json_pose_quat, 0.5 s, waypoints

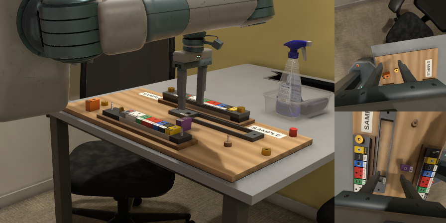R 611 54 84, 0 0 -100, -99 -12 0, 73. L 451 460 165, 0 0 -100, 99 11 0, 56. Camera -300 -988 497, 59 75 -30, 79 -61 2
{"right": {"position": [0.611, 0.054, 0.084], "rotation": [0.000, 0.747, -0.664, -0.002], "gripper": 0.073}, "left": {"position": [0.451, 0.460, 0.165], "rotation": [0.001, -0.666, -0.746, 0.000], "gripper": 0.056}}

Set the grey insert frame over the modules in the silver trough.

{"right": {"position": [0.655, 0.025, 0.047], "rotation": [0.000, 0.747, -0.664, 0.001]}, "left": {"rotation": [0.002, -0.666, -0.746, -0.001]}}
